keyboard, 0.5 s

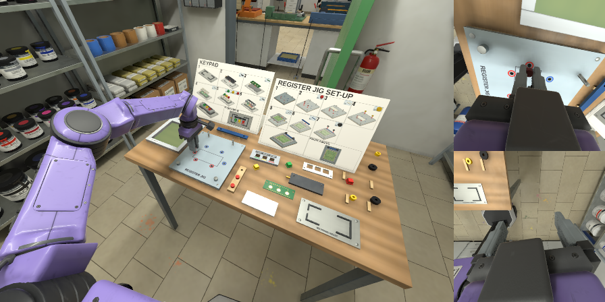R 634 273 135, 0 100 0, 96 0 -27, 94. L -143 539 564, 0 100 0, 45 0 89, 14. Base. Head 16 45. Camera 1471, 0 71 71, 100 0 0

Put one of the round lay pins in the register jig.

L> f5 x13
